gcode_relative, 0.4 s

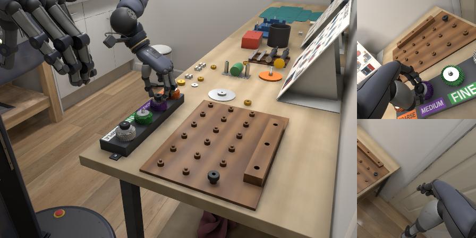R 439 -277 332, 0 0 -100, 100 0 0, 96, tips 15 -12 123, 21 106 124, 4 106 125, -13 107 122, -28 104 102. L 426 167 77, -1 -1 -100, -99 12 0, 27, tips 15 -25 124, 24 -68 125, 7 -68 125, -10 -40 66, -21 -39 59. Base. Camera 703 -587 472, -24 83 -51, 96 27 -1

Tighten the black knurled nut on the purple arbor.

T2 G91 G1 X0.5 Y-0.2 Z0.9 A0.1 B-0.2 C46.2 S27.3
